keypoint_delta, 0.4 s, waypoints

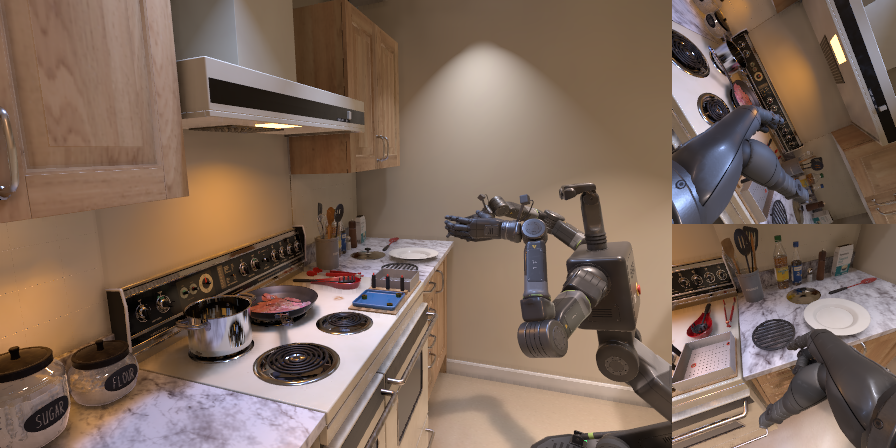R 535 384 1840, -57 74 -35, -53 0 85, 72, tips 15 -12 123, 15 106 124, 6 43 75, -10 40 66, -21 39 60. L 408 211 1340, -33 -17 93, 94 -11 31, 96, tips 15 12 123, 21 -106 124, 4 -106 125, -13 -107 122, -28 -104 102. Base. Camera 567, -1 16 99, 100 4 0

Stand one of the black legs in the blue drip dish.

R498500499501500500501500500t500500500i500500500m500500500r500500500l500500500 L498501499500500500500499500 B586577575
